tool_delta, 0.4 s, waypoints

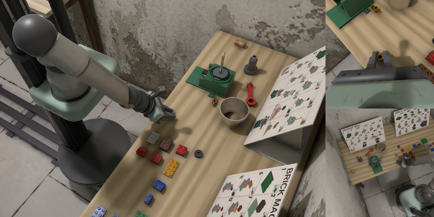R 2 966 660, 63 75 21, 32 -1 -95, 19. Camera 1765, -2 82 58, 100 3 0

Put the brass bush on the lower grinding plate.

R512499491500500500481
